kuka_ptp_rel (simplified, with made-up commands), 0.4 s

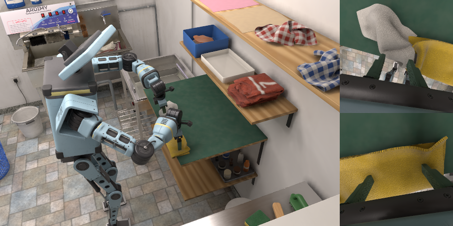R joints 65 37 -65 91 -117 93 47, 484 -223 905, 1 1 -100, 0 -100 -1, 110. L joints 94 5 -96 80 75 -95 76, 476 10 988, 14 24 -96, 2 -97 -24, 50. Torso joints 512. Base. Camera 152 -1346 2092, 20 74 -64, 95 -30 -5

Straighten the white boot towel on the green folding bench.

L: PTP_REL {A1 -1.07, A2 1.27, A3 0.58, A4 1.05, A5 0.25, A6 3.14, A7 -11.25}
L: GRIP(41.8)
